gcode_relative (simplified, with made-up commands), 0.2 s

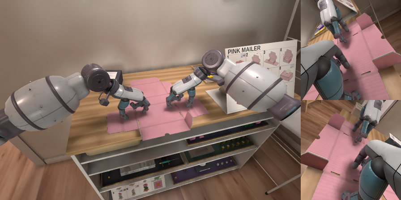R 752 -140 23, -1 4 -100, -8 100 4, 42, tips 22 15 147, 21 101 149, 9 54 92. L 695 69 24, 2 -3 -100, -42 91 -4, 42, tips 22 -15 148, 21 -101 149, 9 -54 93. Base. Head 0 41. Camera 229 0 513, 76 0 -65, 0 -100 0

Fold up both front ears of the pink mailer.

T1 G91 G1 X-0.1 Y-0.1 Z-1.4 A-0.5 B0.0 C0.0 S41.8
T2 G91 G1 X0.5 Y0.3 Z-2.5 A0.5 B0.2 C0.0 S42.0
